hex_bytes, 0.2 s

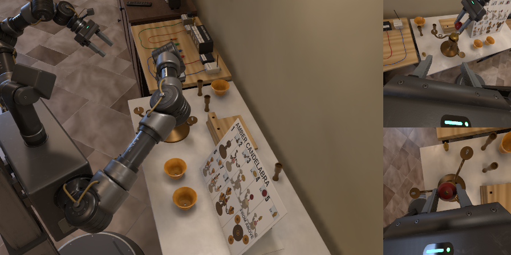R -105 964 1158, -16 90 41, 93 0 36, 42. L -360 837 1266, 73 67 -17, -23 0 -97, 70. Base. Camera 1215, -1 72 69, 100 1 0

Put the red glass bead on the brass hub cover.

7F17FE809800800800B038008008008008008005E2800800800
